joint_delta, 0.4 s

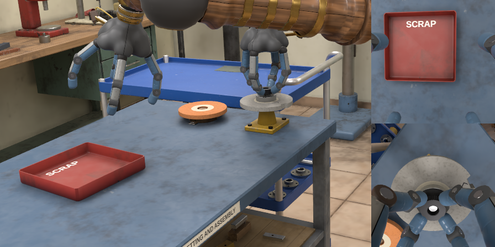R joints 15 93 -91 93 93 -89 -32, 656 80 120, 0 0 -100, -34 94 0, 32, tips 0 -26 178, 26 0 178, 0 26 178, -26 -1 177. L joints 83 102 -86 111 -96 78 1, 650 561 217, 31 17 -93, 84 -51 19, 169, tips 0 95 179, 95 0 179, 0 -94 179, -95 0 179. Torso joints 249. Camera -636 1204 585, 80 -52 -31, -57 -82 -8

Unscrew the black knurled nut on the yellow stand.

R501493510504490490062485t500512494i485500493m501483492r515501492 L500501501500501501500501t500500499i500500500m500500500r500500500 T499
